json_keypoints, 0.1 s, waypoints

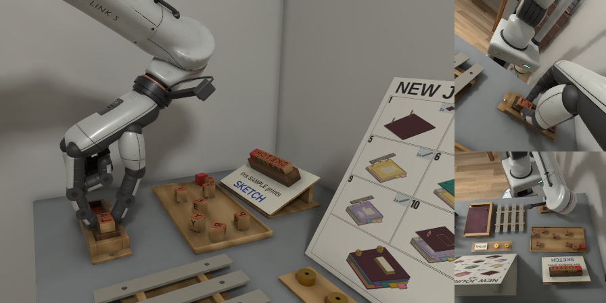R 476 34 50, -5 2 -100, -95 32 5, 5, tips 22 49 176, 22 87 178, 9 64 89, -15 61 79, -31 59 73. Base. Camera 223 -442 295, 72 64 -27, 66 -75 2
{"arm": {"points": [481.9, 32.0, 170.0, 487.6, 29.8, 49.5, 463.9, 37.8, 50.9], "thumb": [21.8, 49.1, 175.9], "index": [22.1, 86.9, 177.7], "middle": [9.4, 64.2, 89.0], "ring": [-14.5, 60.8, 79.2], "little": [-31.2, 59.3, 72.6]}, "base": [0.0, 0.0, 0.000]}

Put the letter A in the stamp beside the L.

{"arm": {"points": [481.9, 31.9, 168.5, 488.9, 29.1, 48.0, 462.7, 38.0, 49.4], "thumb": [21.6, 46.4, 176.1], "index": [22.1, 87.9, 177.7], "middle": [9.4, 63.2, 89.1], "ring": [-14.4, 60.9, 78.9], "little": [-30.4, 58.9, 73.0]}, "base": [-0.1, 0.0, 0.000]}
